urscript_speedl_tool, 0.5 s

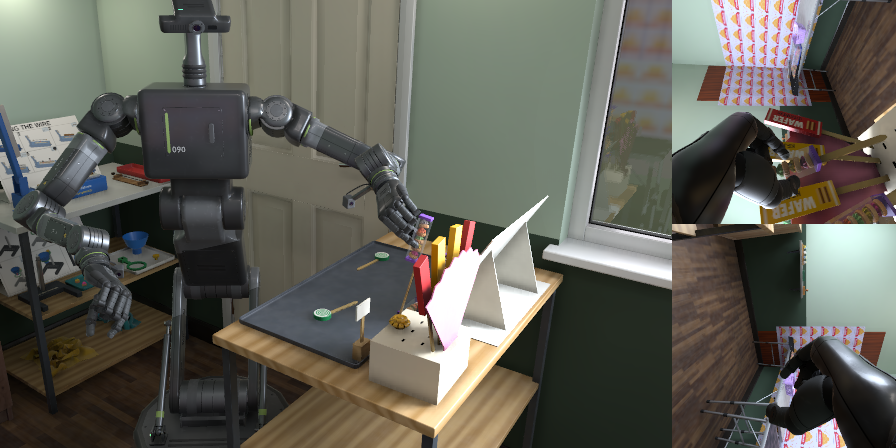R -468 656 1116, -15 67 -73, 93 -15 -33, 22, tips 15 21 125, 15 73 126, 6 43 74, -10 40 66, -21 39 60. L 171 481 1197, 65 65 -39, 36 19 91, 13, tips 15 -26 124, 15 -65 126, 6 -44 69, -10 -41 62, -22 -40 56. Base. Camera 789, 1 35 94, 100 -2 0

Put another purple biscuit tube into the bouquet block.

speedl(in_tool([0.000, 0.000, 0.000, 0.00, 0.00, 0.00]), a=5) # right
rq_move(198) # right
set_thumb([0.000, 0.000, 0.000]) # right
set_index([0.000, 0.000, 0.000]) # right
set_middle([0.000, 0.000, 0.000]) # right
set_ring([0.000, 0.000, 0.000]) # right
set_little([0.000, 0.000, 0.000]) # right
speedl(in_tool([0.009, -0.003, 0.063, 0.08, -0.30, 0.43]), a=5) # left
rq_move(255) # left
set_thumb([0.000, 0.000, 0.000]) # left
set_index([0.000, 0.000, 0.000]) # left
set_middle([0.000, 0.000, 0.000]) # left
set_ring([0.000, 0.000, 0.000]) # left
set_little([0.000, 0.000, 0.000]) # left
set_base([0.000, 0.000, 0.000])
